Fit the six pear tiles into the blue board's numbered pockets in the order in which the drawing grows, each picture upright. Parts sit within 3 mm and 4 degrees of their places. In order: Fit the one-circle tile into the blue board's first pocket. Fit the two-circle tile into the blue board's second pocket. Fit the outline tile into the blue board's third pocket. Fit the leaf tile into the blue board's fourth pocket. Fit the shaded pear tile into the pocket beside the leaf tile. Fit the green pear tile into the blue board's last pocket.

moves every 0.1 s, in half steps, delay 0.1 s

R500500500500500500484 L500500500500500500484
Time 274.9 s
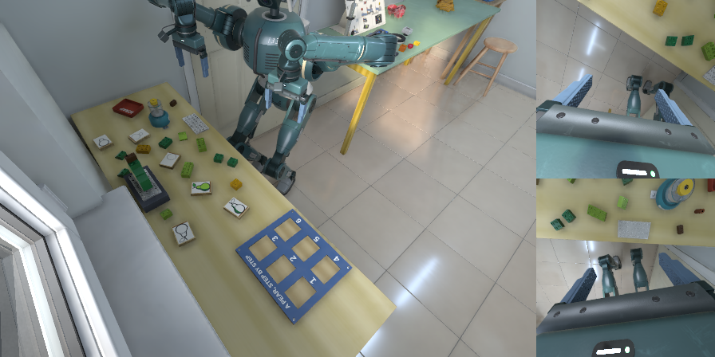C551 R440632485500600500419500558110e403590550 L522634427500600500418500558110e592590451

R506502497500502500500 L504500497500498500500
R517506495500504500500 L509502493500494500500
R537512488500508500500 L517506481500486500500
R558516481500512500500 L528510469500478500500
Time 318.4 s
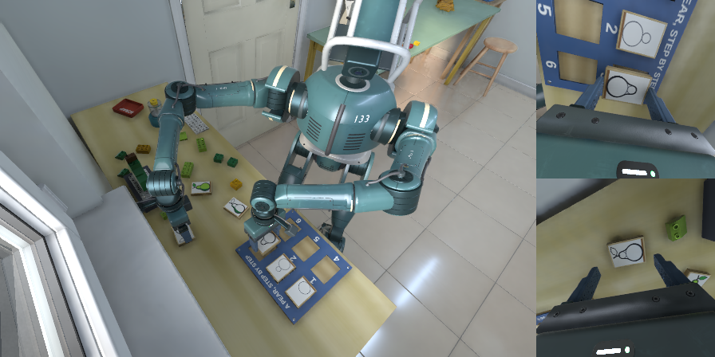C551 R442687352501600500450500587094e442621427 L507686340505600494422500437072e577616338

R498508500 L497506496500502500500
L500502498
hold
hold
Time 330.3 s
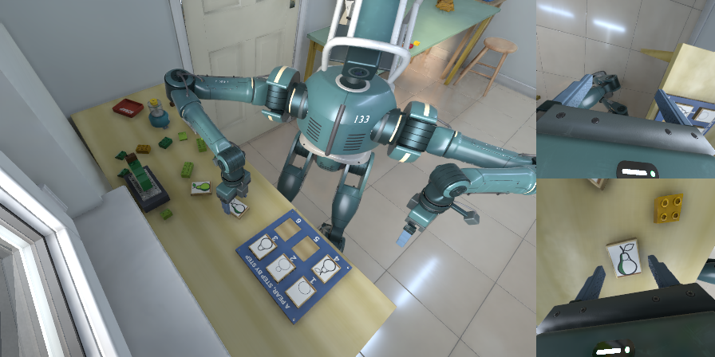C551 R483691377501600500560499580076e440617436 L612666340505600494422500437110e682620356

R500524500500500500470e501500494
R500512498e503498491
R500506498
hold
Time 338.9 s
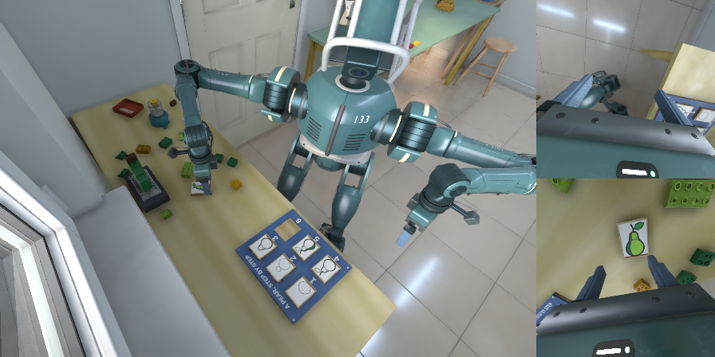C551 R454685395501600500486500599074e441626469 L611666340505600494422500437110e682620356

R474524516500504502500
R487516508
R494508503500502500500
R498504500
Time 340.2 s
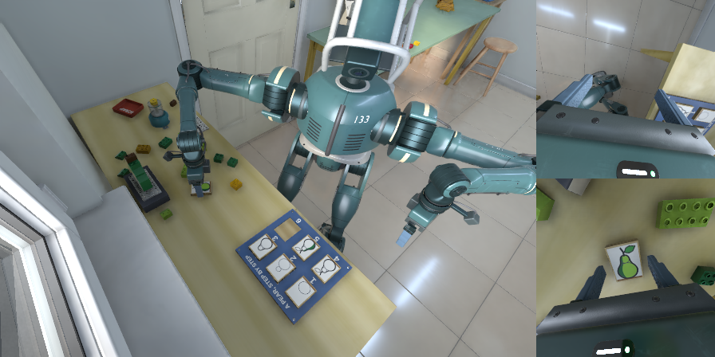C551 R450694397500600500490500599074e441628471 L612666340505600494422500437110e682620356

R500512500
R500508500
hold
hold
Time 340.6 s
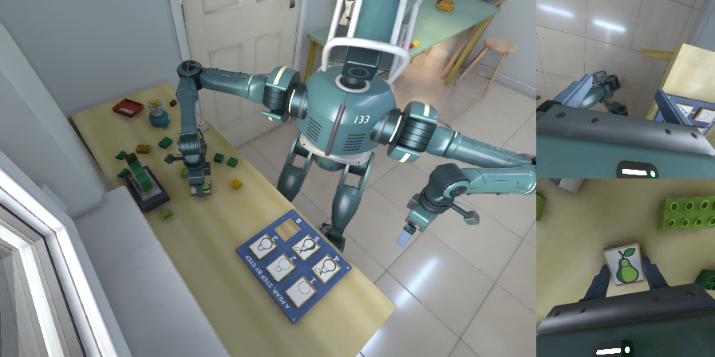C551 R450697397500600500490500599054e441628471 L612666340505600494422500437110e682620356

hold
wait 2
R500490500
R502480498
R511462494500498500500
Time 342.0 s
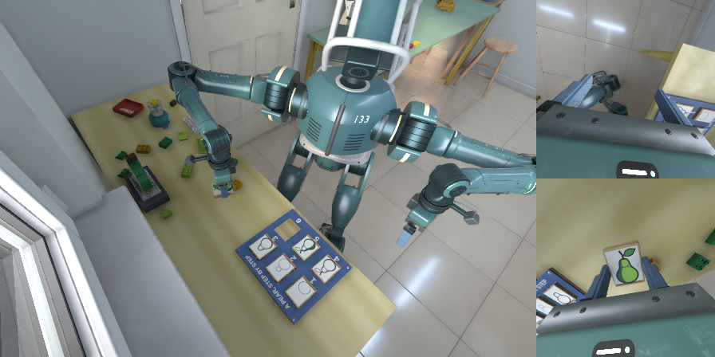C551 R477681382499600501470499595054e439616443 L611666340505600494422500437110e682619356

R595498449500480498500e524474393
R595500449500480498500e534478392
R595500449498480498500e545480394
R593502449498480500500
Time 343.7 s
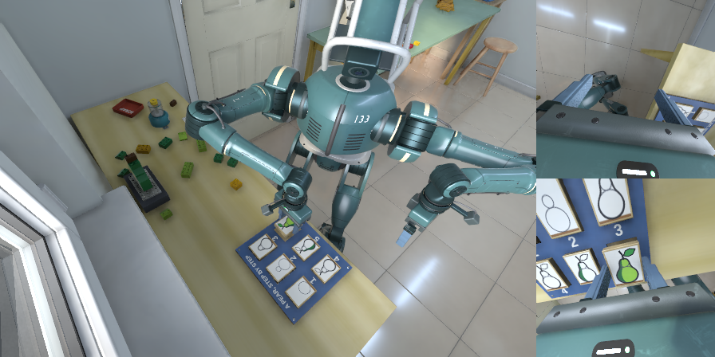C551 R526688356500600500438500578054e464614393 L612666340505600494422500437110e682619356

R502518502
R500522502
R500520502
R500518500
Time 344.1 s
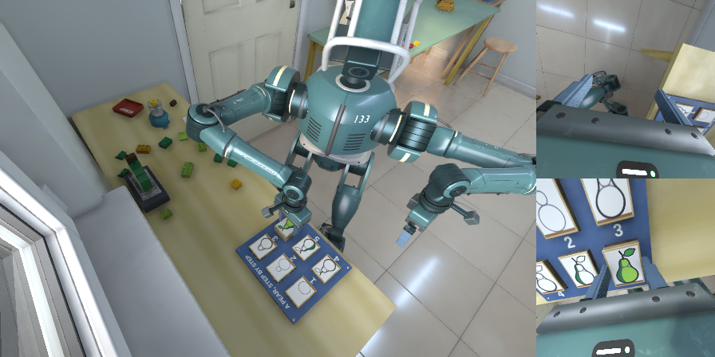C551 R527691356500600500437500578054e464616392 L612666340505600494422500437110e682619356

R500514498e502502498
R500510500e504500497
R500506500e500498500
R500506500
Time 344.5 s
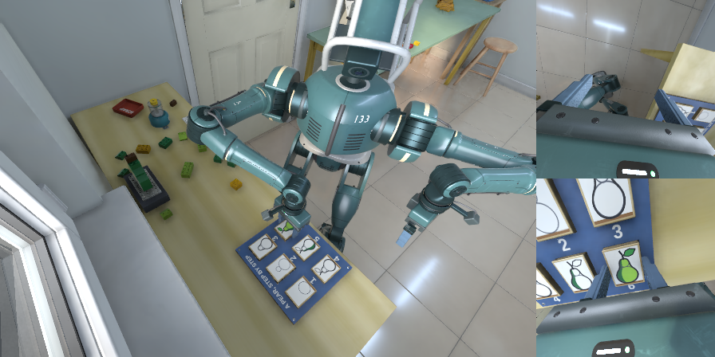C551 R527695356500600500437500578054e465617392 L612666340505600494422500437110e682620356

hold
hold
R500504500500500500520
hold
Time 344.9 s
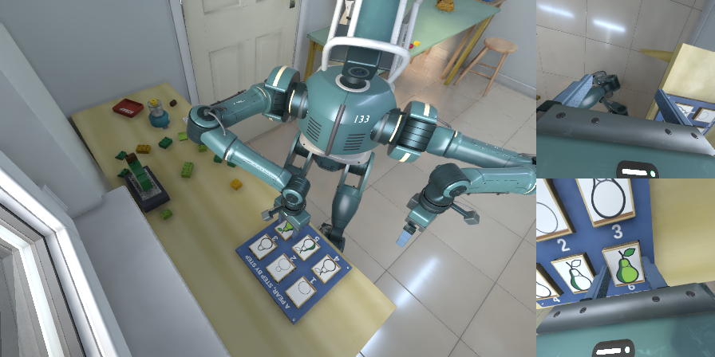C551 R527695356500600500437500578054e464617392 L612666340505600494422500437110e682619356

hold
hold
R498500500
R498492500
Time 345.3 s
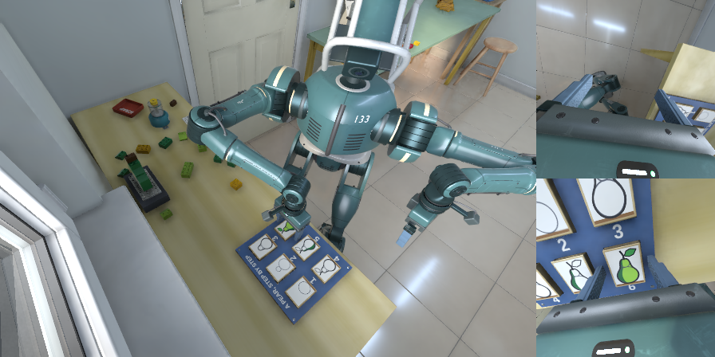C551 R527695356500600500437500578074e465617392 L612666340505600494422500437110e682620356

R498478502
R499456504
R497436507
R495420517
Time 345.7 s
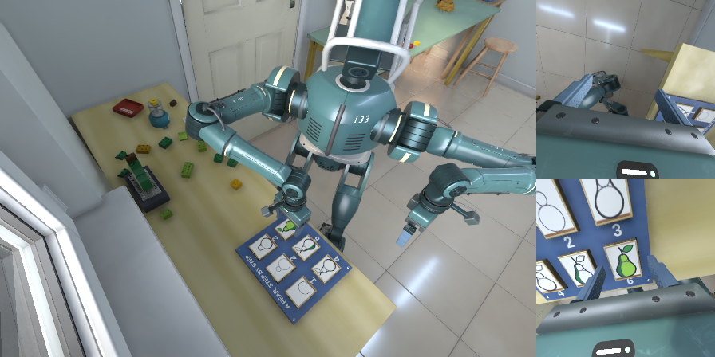C551 R526686356500600500437500578074e463613394 L611666340505600494422500437110e682620356

R490412526500500500536
R487418532
R487432534
R490450528e490468528
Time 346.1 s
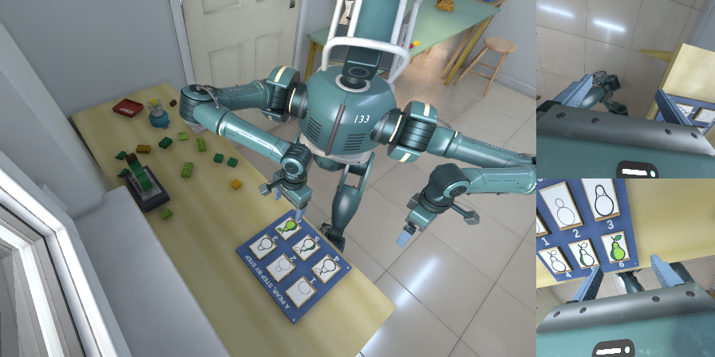C551 R524668363500600500437501578093e459605401 L611666340505600494422500437110e682620356

R493466519e495476519
R496480511
hold
hold
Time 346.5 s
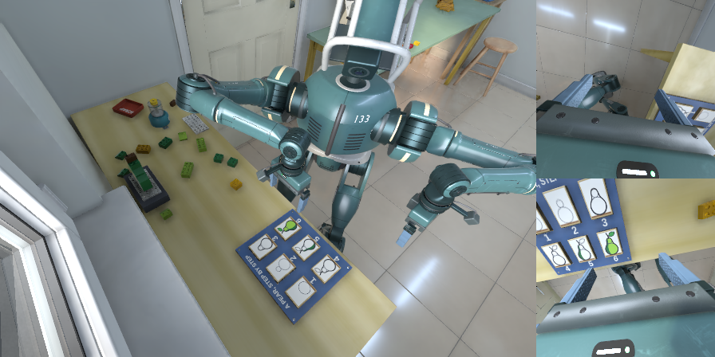C551 R523663366500600500437500578110e458601404 L611666340505600494422500437110e682619356

hold
R500500500
hold
hold
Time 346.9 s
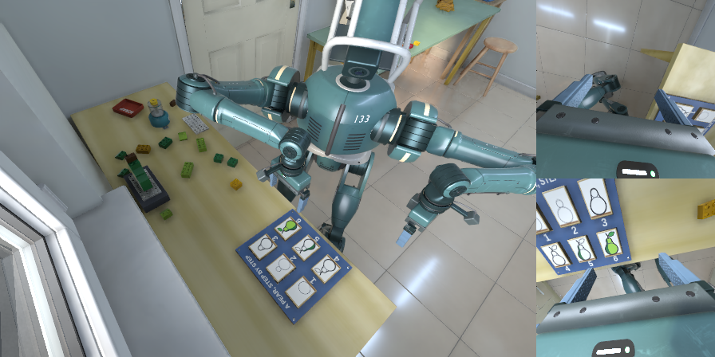C551 R523663366500600500437500578110e458601404 L612666340505600494422500437110e682619356

hold
hold
hold
hold
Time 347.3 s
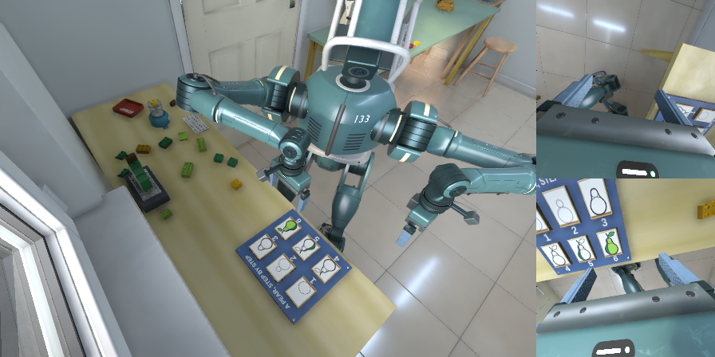C551 R523663366500600500437500578110e458601404 L612666340505600494422500437110e682619356

done
